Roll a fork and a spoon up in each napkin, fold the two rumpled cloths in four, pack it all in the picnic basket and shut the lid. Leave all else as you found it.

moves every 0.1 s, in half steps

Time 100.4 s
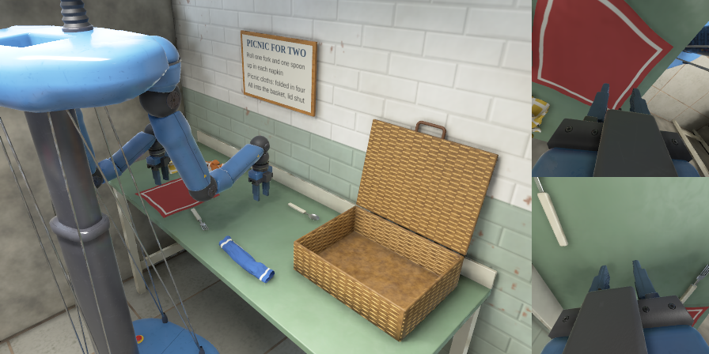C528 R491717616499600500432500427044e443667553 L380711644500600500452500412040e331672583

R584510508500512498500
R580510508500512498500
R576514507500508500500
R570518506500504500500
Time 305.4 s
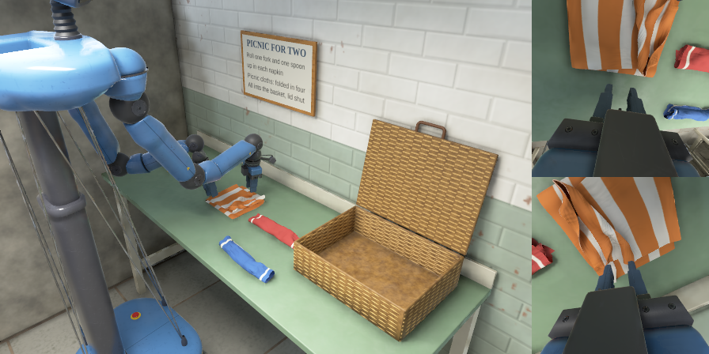C528 R477721643492599511457486589028e427670578 L436716624523597491565478428029e345678622

R492492511493506495500 L448474541511500508500
R492494511493506495500 L448474539511500508500
R495496509495506495500 L455478534511500508500
R495496507494504497503 L464480527507500505503
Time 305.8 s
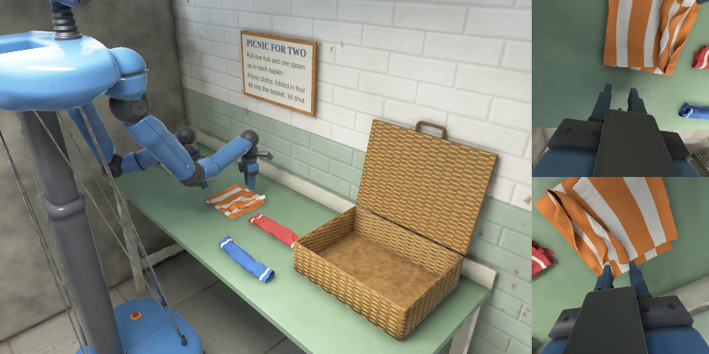C528 R475720645496600507460492591031e426669580 L425711632518598498566486426032e340680622

R497496506496502497500 L475486521506500503500
R497496504 L484492512504500503500
L493496505
R500500500
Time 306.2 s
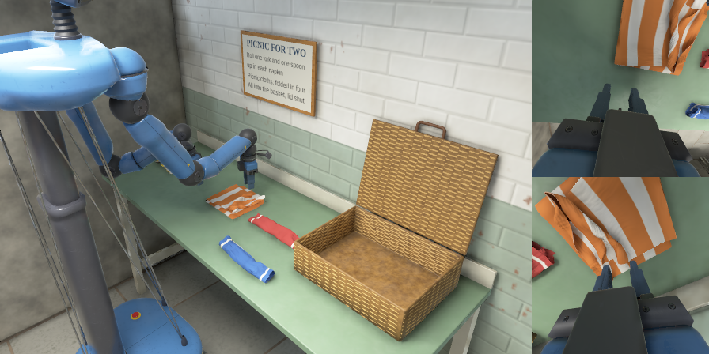C528 R475719646498600505461495592034e426668581 L420708636516599501566490426035e338680623

hold
hold
R498498502500504500500 L497500504
R496496501500510500503 L497500510502500500503
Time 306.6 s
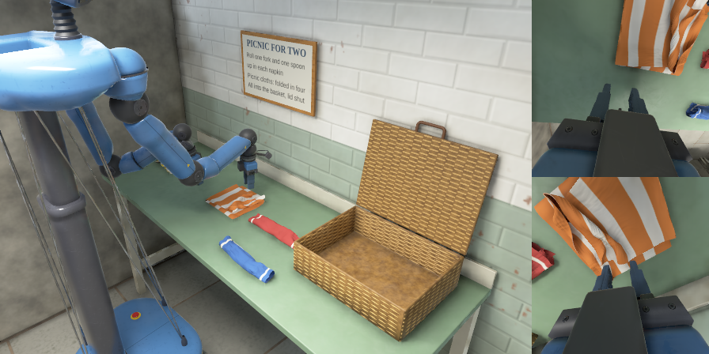C528 R474719646498600505463494593034e426668581 L420709636516599501566490426035e338680623

R492492501498518500500 L494498515
R490492503498524500505 L489498521502498500505
R487490504500528500500 L486498526
R483488506500532500507 L485498532502500502500
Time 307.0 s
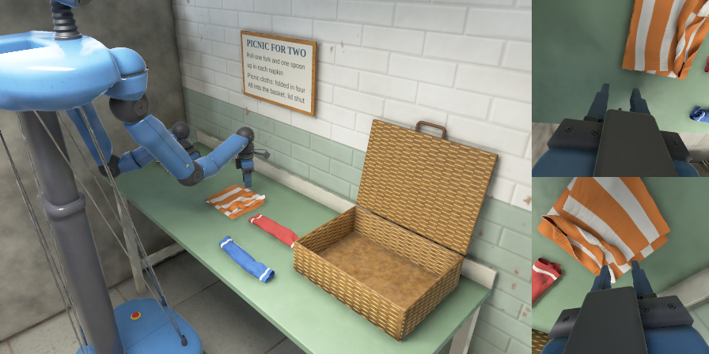C528 R472717647499600505482495598041e425669581 L418708641515599503567492426040e337680623

R481488505500536500500 L485498532
R483488506500536500503 L485496532504500501505
R485488506500534500500 L485496534
R483488506500534500500 L485498532502500502500
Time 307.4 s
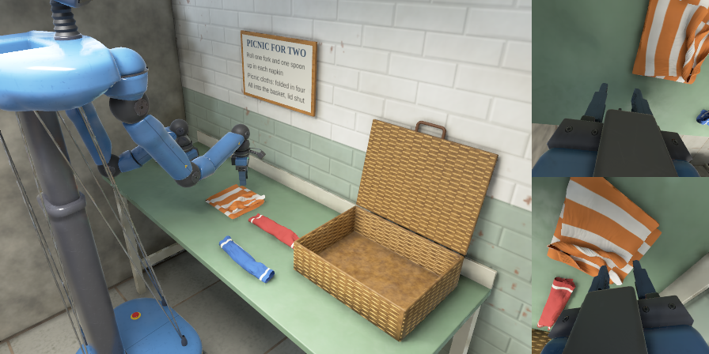C528 R468714648500600505509495599044e423670581 L414708649514599505567494426045e336680624

R483488506500536500500 L485498532502500502500
R485488506500536500505 L485496532504500501505
R485488506500534500500 L485498534504498501500
R483488504500534500500 L485498534
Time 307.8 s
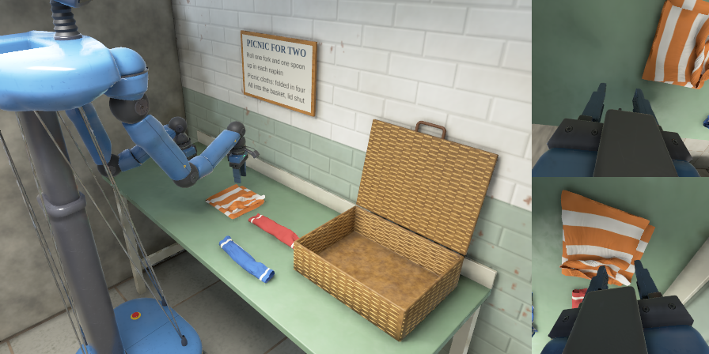C528 R465712650502600505536495593049e421670581 L411707656514599506568496426050e335680625

R483488504500536500500 L485496532502500502500
R483488506500536502505 L485496532504500503505
R483488506500534502500 L485498532
R483488506500534500503 L485498532502500500500
